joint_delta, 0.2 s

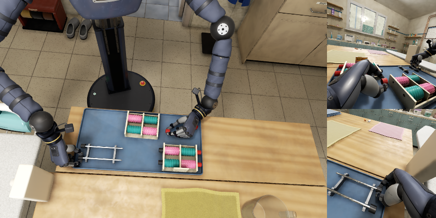R joints 41 52 -65 88 46 -41 73, 578 -260 28, 0 45 -89, 92 -34 -17, 4, tips 16 32 124, 16 59 125, 6 44 71, -10 40 63, -21 39 57. L joints 65 33 -124 55 47 51 82, 576 124 44, -10 -84 -53, -86 34 -38, 5, tips 16 -32 124, 16 -59 125, 7 -45 63, -10 -43 56, -22 -42 51. Torso joints 827. Camera 856 -84 937, -39 22 -89, 31 95 10

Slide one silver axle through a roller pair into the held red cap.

R502512505522502487505496t501517495i502483494m500500498r500500498l500501499 L500501500501500500499495t501484495i503516494m500500500r500500500l501500500
